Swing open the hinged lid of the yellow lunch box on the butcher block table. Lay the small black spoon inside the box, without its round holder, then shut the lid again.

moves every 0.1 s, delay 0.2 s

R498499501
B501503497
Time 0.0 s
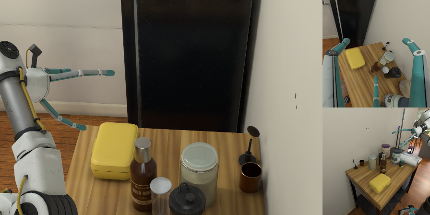C540 R453713520564554554561506421175t500404700i583548700m417548700e447699407

B504510490
B507521480
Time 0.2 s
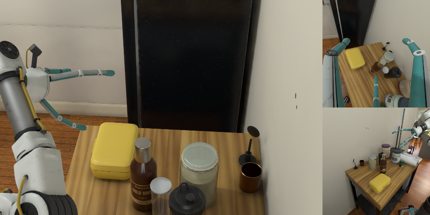C540 R453713520564554554561507421175t500404700i583548700m417548700e446699407

B511532469
B515542459
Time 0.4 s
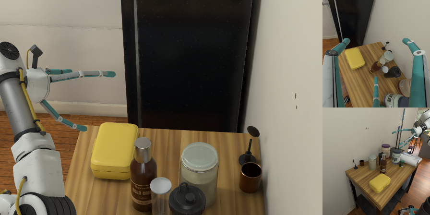C540 R454714519566554552558507419175t500404700i583548700m417548700e444698408

B519549450
B522555443
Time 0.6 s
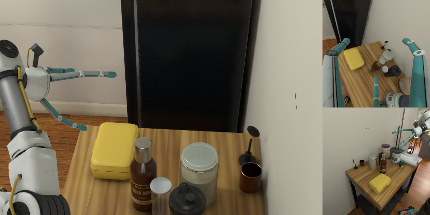C540 R454713521569554549554507416175t500404700i583548700m417548700e439697412

B525560438
B526564435
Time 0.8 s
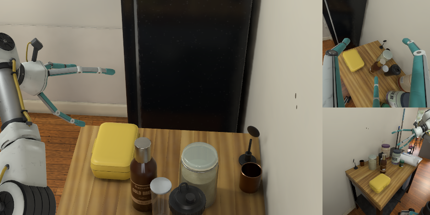C540 R454713525572554543547506412175t500404700i583548700m417548700e431697417

B527565433
B527565433
